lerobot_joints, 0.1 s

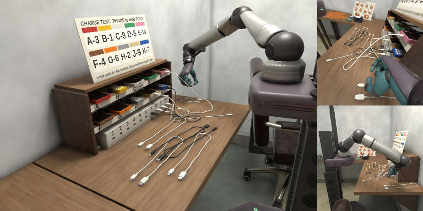R joints 59 74 40 57 -8 91 -93, 459 -260 93, -43 15 -89, 32 95 0, 9, tips 18 30 106, 18 64 108, 7 43 74, -10 41 66, -21 39 60. Torso joints 744. Base. Camera 111 922 479, 40 -84 -37, -91 -41 -5
{"j1.pos": 58.7, "j2.pos": 73.9, "j3.pos": 39.5, "j4.pos": 56.9, "j5.pos": -8.1, "j6.pos": 90.6, "j7.pos": -93.0, "grip.pos": 9, "thumb_x.pos": 17.7, "thumb_y.pos": 29.8, "thumb_z.pos": 106.4, "index_x.pos": 17.9, "index_y.pos": 64.2, "index_z.pos": 108.2, "middle_x.pos": 6.6, "middle_y.pos": 43.4, "middle_z.pos": 74.0, "ring_x.pos": -9.9, "ring_y.pos": 40.5, "ring_z.pos": 66.3, "little_x.pos": -21.3, "little_y.pos": 39.0, "little_z.pos": 59.7, "t1.pos": 744.2, "forward.pos": 0.0, "left.pos": 0.0, "turn_left.pos": 0.0}

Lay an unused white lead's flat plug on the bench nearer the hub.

{"j1.pos": 50.2, "j2.pos": 80.1, "j3.pos": 37.6, "j4.pos": 47.0, "j5.pos": -18.1, "j6.pos": 101.0, "j7.pos": -108.6, "grip.pos": 9, "thumb_x.pos": 17.7, "thumb_y.pos": 29.8, "thumb_z.pos": 106.9, "index_x.pos": 17.9, "index_y.pos": 64.2, "index_z.pos": 108.1, "middle_x.pos": 6.6, "middle_y.pos": 43.5, "middle_z.pos": 73.2, "ring_x.pos": -9.9, "ring_y.pos": 40.2, "ring_z.pos": 66.4, "little_x.pos": -20.9, "little_y.pos": 39.3, "little_z.pos": 59.1, "t1.pos": 744.2, "forward.pos": 0.0, "left.pos": 0.0, "turn_left.pos": 0.0}
